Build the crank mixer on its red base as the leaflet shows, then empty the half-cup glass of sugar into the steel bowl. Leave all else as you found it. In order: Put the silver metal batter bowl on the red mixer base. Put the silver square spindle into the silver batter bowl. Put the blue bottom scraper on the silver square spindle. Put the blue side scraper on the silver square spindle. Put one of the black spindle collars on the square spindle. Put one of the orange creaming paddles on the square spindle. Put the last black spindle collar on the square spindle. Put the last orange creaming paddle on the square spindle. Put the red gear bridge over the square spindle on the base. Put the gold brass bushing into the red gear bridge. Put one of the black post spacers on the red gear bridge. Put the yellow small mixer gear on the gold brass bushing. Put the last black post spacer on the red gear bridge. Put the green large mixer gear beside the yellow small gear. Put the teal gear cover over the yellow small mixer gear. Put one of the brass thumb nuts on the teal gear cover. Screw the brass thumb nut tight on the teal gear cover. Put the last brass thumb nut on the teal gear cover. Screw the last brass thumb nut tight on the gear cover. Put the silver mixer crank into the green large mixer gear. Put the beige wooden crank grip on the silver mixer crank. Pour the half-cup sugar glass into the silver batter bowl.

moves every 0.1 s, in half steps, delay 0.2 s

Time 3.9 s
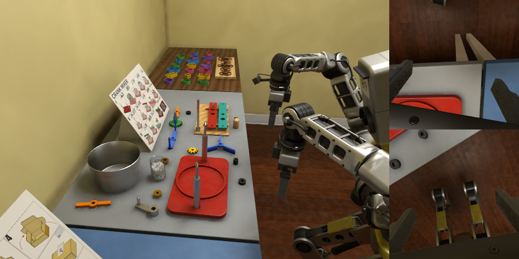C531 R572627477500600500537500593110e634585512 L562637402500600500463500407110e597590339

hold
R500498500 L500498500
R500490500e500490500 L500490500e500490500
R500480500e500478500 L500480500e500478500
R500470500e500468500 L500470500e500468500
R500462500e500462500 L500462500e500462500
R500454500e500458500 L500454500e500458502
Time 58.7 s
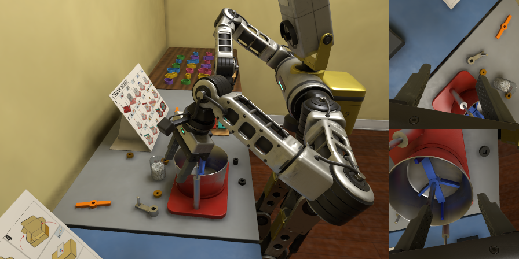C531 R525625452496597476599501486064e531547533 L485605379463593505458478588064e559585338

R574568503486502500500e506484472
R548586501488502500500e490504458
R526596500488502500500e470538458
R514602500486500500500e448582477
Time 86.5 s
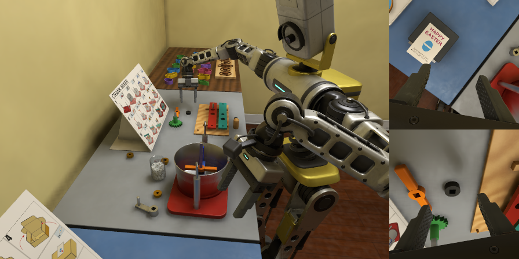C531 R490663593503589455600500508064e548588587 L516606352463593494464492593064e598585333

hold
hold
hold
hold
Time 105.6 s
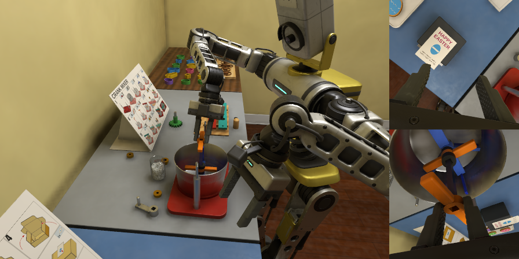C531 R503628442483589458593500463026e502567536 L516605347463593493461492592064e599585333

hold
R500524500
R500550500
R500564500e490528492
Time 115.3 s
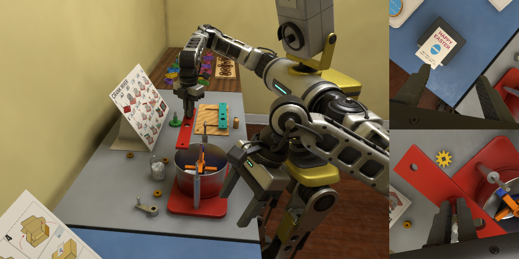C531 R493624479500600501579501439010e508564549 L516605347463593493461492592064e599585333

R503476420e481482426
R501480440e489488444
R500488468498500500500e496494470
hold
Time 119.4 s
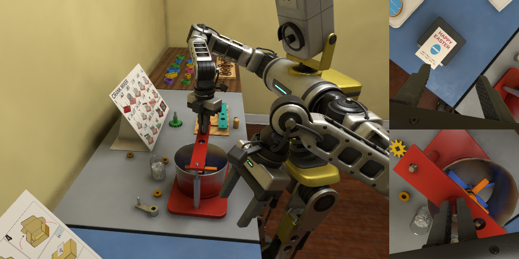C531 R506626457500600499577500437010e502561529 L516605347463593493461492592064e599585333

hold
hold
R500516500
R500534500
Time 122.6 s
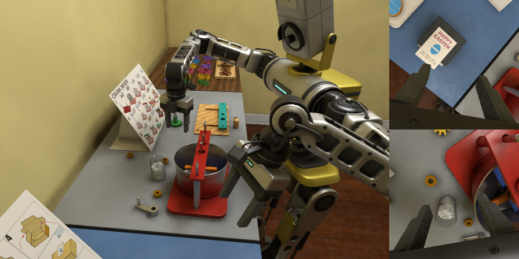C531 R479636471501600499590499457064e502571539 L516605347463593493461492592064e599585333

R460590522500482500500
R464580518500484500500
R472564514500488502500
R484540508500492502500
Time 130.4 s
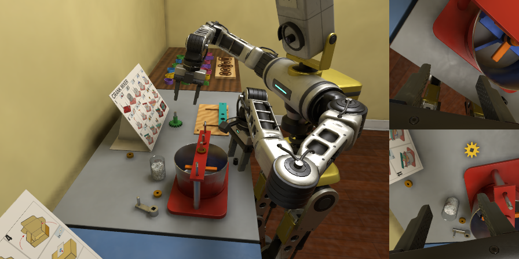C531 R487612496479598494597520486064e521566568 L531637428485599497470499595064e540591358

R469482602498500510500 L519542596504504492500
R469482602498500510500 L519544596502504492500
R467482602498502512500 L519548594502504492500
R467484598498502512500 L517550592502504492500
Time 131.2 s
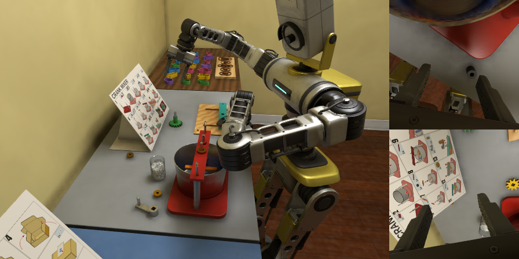C531 R474605536465593491593534485064e544580585 L539657469498600499475501597064e523605400

L504518528
hold
L500500500500500500500
L500498500
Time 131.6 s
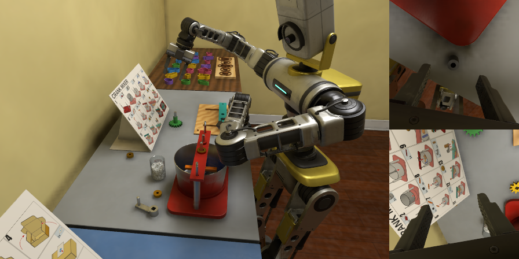C531 R474605537464593491593535485064e545581586 L540662476500600500476500597064e524608406

hold
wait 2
L502524498500500500474
L504546498
L504552498
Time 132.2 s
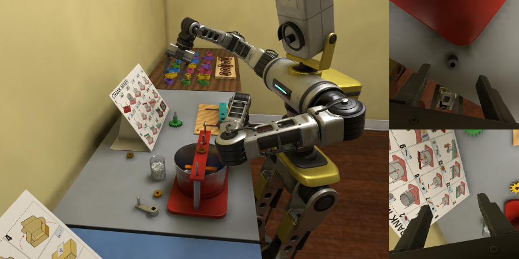C531 R474605537464593491593535485064e545581586 L540663476500600500476500597056e524609406

L502548498
L500540500
L500530500
L500518500
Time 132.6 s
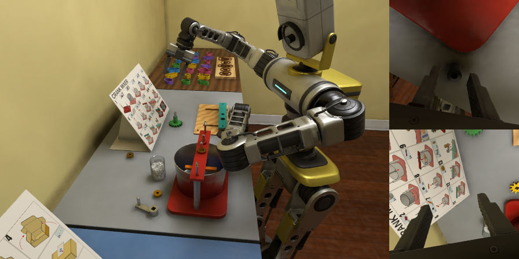C531 R474605537464593491593535485064e545581586 L541674476500600500476500597038e526613406

hold
L500500500
hold
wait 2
L500500500500500500462
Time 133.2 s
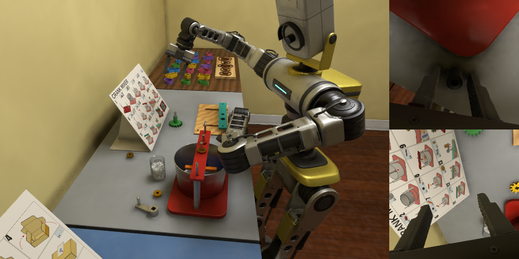C531 R474605537464593491593535485064e545581586 L541676476500600500476500597038e526614406

hold
hold
hold
L500486498
L498460496
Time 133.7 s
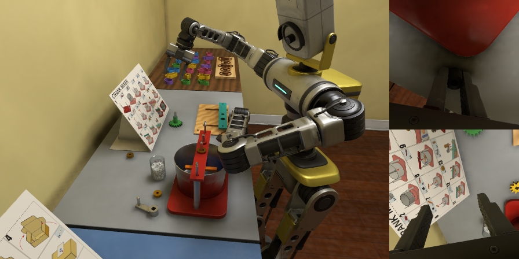C531 R474605537464593491593535485064e545581586 L541676476500600500476500597018e526614406

L490436488500498500500
L482420474500496500500
L476412462500496498500
L472412458500496498500
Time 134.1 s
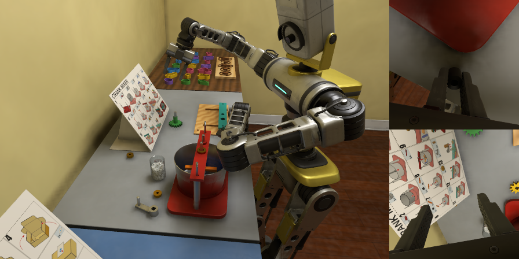C531 R474605537464593491593535485064e545581586 L539666474500600500475500597018e524608402

L471414456500494500500
L471414456
L469416452498496500500
L465422448498496500500e507432448
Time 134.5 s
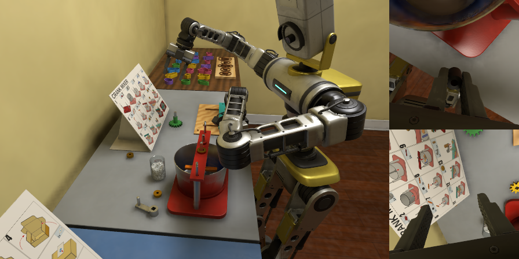C531 R474605537464593491593535485064e545581586 L533647465500600501471499596018e523598392

L461428442500496500500e513428442
L457434436500496500500e523432434
L453446429498496498500e529444434
L449456425500494500500
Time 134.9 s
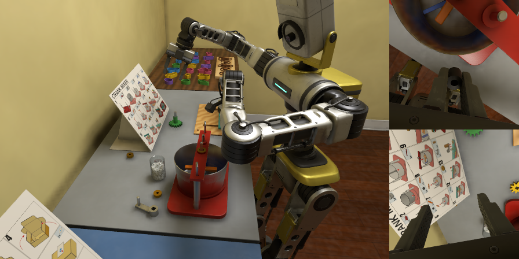C531 R474605537464593491593535485064e545581586 L526630453500600501468499595018e526584379

L447472419500494500500
L445486415
L445496415498496500500
L445500415498496500500
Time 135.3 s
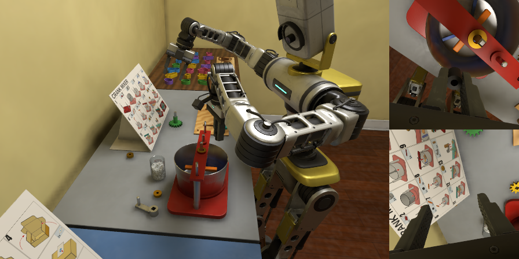C531 R474605537464593491593535485064e545581586 L514622436500600501465499594018e534580366

L451500425500496500500
L461500440500496502500
L474500462
L488500484
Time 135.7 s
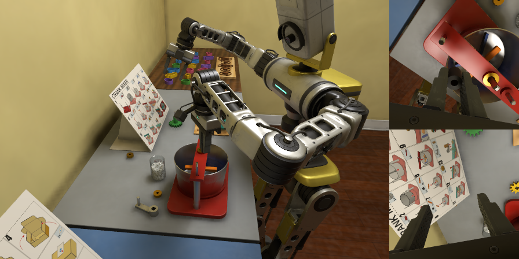C531 R474605537464593491593535485064e545581586 L503621419501600501462499593018e540582357

hold
hold
L496508492
L490514484498500498500
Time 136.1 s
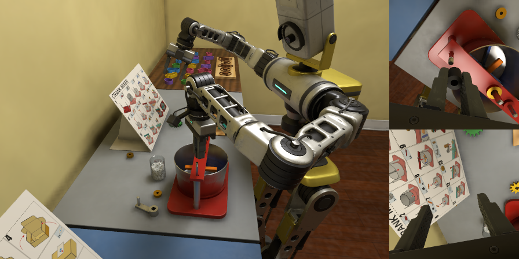C531 R474605537464593491593535485064e545581586 L501621415500600500462500592018e541582357

L492516486
L498516496500500500500
L500514500
L500512500
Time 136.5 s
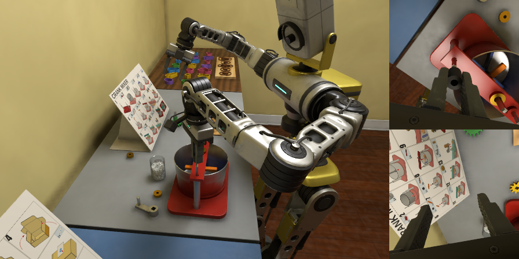C531 R474605537464593491593535485064e545581586 L500625413501600500462500592018e541584356

L500508500
hold
hold
hold
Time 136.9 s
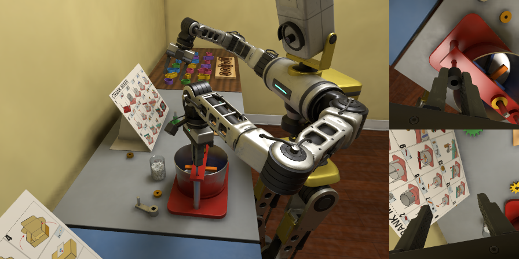C531 R474605537464593491593535485064e545581586 L500626413500600500462500592018e542585356

L500508500
L500516500
L500518500
L500514500e502502498
L500508500e502496498
L500502500
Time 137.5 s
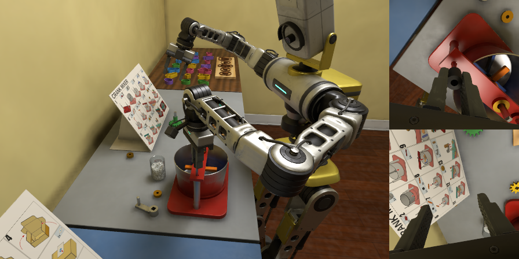C531 R474605537464593491593535485064e545581586 L500629413501600500462500592018e542586355

hold
hold
L500518500
L500536500
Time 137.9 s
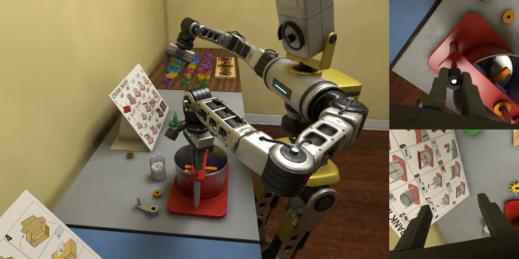C531 R474605537464593491593535485064e545581586 L500630413500600500462500592018e542586355

L500536500
L500526500
hold
L500504500
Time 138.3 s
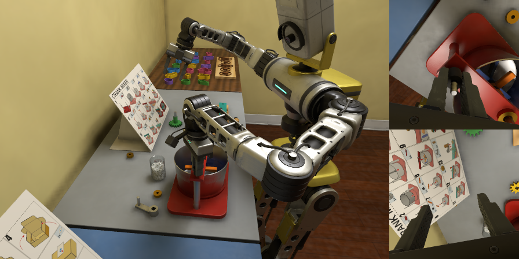C531 R474605537464593491593535485064e545581586 L500637413501600500462500592018e542589355

hold
hold
R510522486496502496500 L500500500500500500540
R520548470492502494500 L500494500500500500540
R526570458490502490500 L500474500500500500534
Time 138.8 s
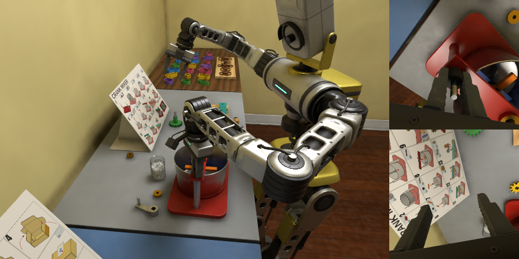C531 R474607536465593490593533485064e545581586 L500637413500600500462500592030e542589355

R533580450488504488500 L500452500
R535584446486504488500 L500436500
R535586446486504488500 L500432496500500502500
R537586446486502488500 L506440476498500506500
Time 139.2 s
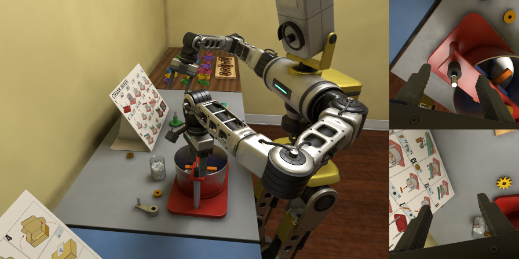C531 R481623526472595483595524480064e546584586 L500628413500600500462500592064e542585355

R537586446488502488500 L513454448498500510500
R537584446488504488500 L517466424498500514500
R535584446488504488500 L521472408498500514500e577488443
R535584446486504488500 L523476404496500514500
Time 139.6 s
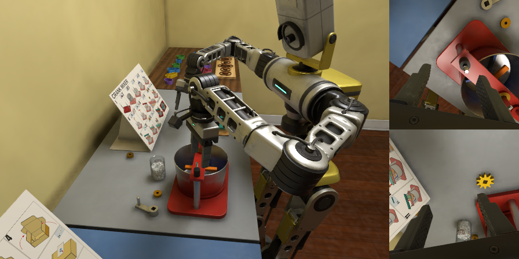C531 R489642514480595475596513475064e543585585 L502618403493600499462499592064e549581349

R533580448488502488500 L525476402496500516500
R528566458490502490500 L525478402496500516500
R522550468492502492500 L523478402498500514500
R512526484 L523478402498500514500
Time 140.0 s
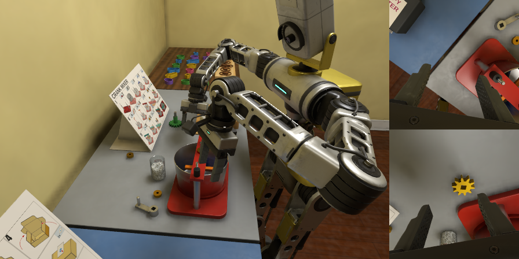C531 R496659504488594467596502473064e536588582 L508612382481598496462496593064e569581338

L523478402496500516500
R500500500500500500500 L525478402496500516500
L523478406496498514500
Re494484496 L519482422498498512500e540504500
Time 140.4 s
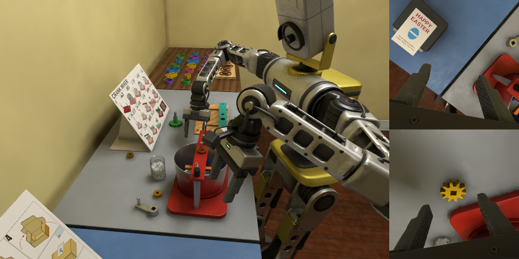C531 R498663501490593466596500472064e535589581 L513607360470595494463494593064e589583333

Re494484500 L515488442498500508500e546502501
L508496468
hold
L500500500500500502500
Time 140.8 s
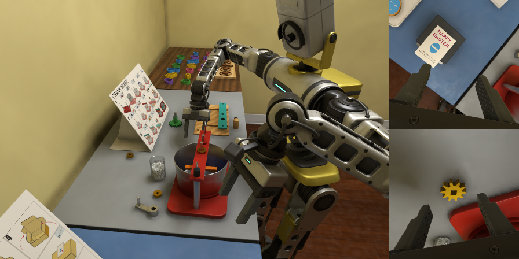C531 R497663501490593466596500472064e534587581 L516605348464593493463493593064e598584333

hold
L500500500
R500502498
R496520492
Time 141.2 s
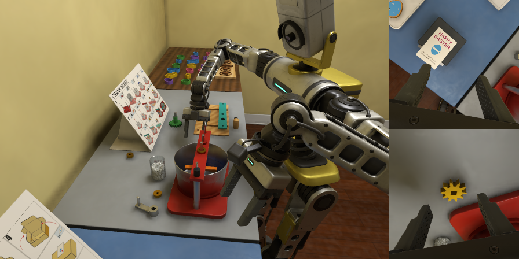C531 R498663501490593466596500472064e534587581 L516604347463593493463492593064e600583333

R494540484
R494548480
R494546480
R496538486e472504482
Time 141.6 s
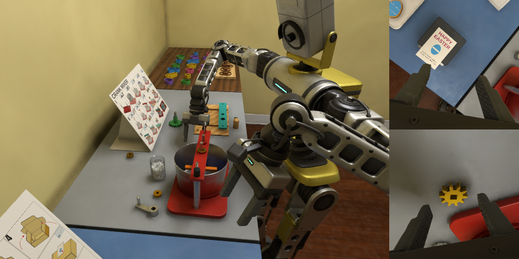C531 R497670498490593466596500472064e529589577 L516605347463593493463493593064e599584333

R498528490e478506482
R498514494
R500504498
hold
